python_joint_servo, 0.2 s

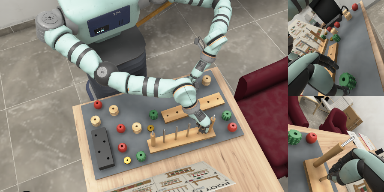R joints 97 0 -51 37 62 -76 59, 671 140 84, 0 0 -100, 95 32 0, 0, tips 14 32 105, 17 41 105, 3 44 106. L joints 37 71 -19 119 110 -77 4, 468 235 70, 0 -1 -100, -48 88 0, 46, tips 13 -10 104, 17 -68 105, 3 -69 105. Torso joints 153. Camera 990 -202 1077, -47 18 -86, 43 90 -5
right.servo_j([1.699, 0.004, -0.884, 0.641, 1.088, -1.319, 1.022])
right.gripper.move(0.000)
right.move_thumb(0.014, 0.032, 0.105)
right.move_index(0.017, 0.041, 0.105)
right.move_middle(0.003, 0.044, 0.106)
left.servo_j([0.648, 1.246, -0.328, 2.080, 1.912, -1.346, 0.071])
left.gripper.move(0.046)
left.move_thumb(0.013, -0.010, 0.104)
left.move_index(0.017, -0.068, 0.105)
left.move_middle(0.003, -0.069, 0.105)
torso.move(0.153)

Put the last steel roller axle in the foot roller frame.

right.servo_j([1.691, 0.005, -0.888, 0.654, 1.082, -1.321, 1.032])
right.move_thumb(0.014, 0.033, 0.104)
right.move_index(0.017, 0.040, 0.104)
right.move_middle(0.003, 0.043, 0.105)
left.servo_j([0.627, 1.219, -0.342, 2.069, 1.873, -1.330, 0.051])
left.gripper.move(0.044)
left.move_thumb(0.013, -0.012, 0.104)
left.move_index(0.017, -0.067, 0.105)
left.move_middle(0.003, -0.068, 0.105)
